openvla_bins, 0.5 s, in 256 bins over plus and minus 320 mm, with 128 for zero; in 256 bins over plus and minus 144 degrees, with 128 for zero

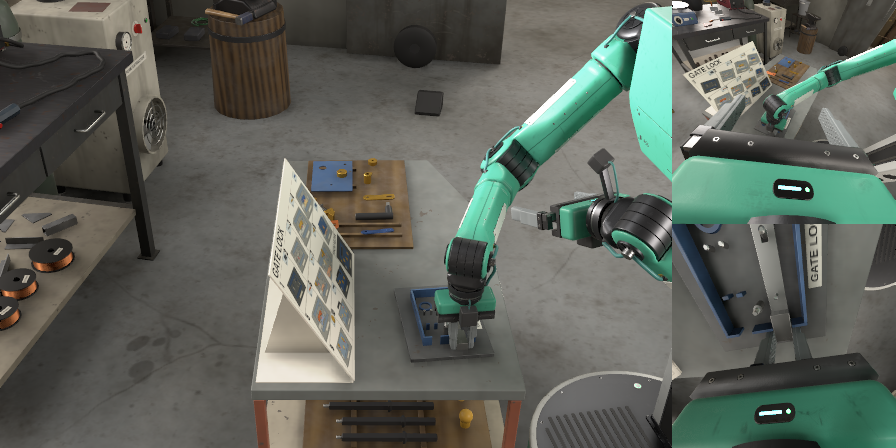R 252 236 1660, 2 83 56, 100 -7 6, 24. L 336 -28 1296, -39 -16 91, 91 -20 36, 110. Base. Camera 1152, -1 -83 -56

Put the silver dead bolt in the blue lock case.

128 126 127 128 128 128 78 128 128 128 128 128 128 255 128 128 128
